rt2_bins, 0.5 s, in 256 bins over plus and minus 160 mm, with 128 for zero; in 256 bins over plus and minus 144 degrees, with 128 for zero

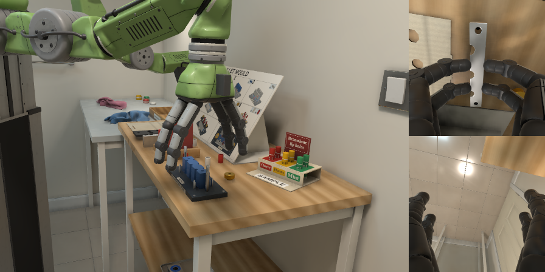R 537 -343 170, 0 0 -100, 73 69 0, 126, tips 18 -74 147, 18 74 147, -18 74 147, -18 -74 147. L 392 578 32, 0 0 -100, 80 60 0, 14, tips 18 15 131, 18 -15 131, -18 -15 131, -18 15 130. Base. Camera 599 -883 346, -11 96 -26, 99 12 4

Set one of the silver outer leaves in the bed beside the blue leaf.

0 128 128 128 128 128 128 0 128 128 128 128 128 128 128 128 128 128 128 128 128 127 134 128 128 128 255 128 119 123 128 140 119 128 140 119 128 115 119 128 128 128
